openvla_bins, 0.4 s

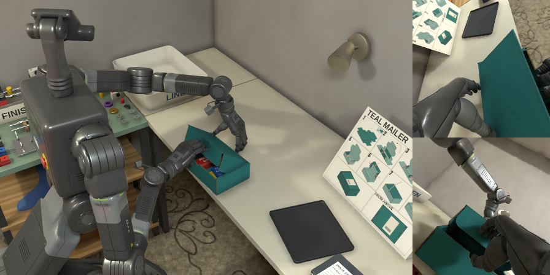R -41 63 1640, 54 13 83, 37 -92 -10, 49, tips 15 15 124, 21 78 125, 4 80 125, -12 78 122, -27 81 109. L 73 18 1721, -29 64 71, -82 -55 16, 96, tips 14 9 124, 21 -102 125, 4 -101 125, -12 -102 122, -28 -101 104. Base. Camera 1894, -2 -80 -60

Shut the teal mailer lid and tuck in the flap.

125 137 133 135 130 117 136 128 128 128 128 128 128 129 130 128 128 129 128 128 128 128 122 130 131 118 131 108 214 129 127 128 129 128 129 128 128 128 128 128 128 128 128 128 128 128 128
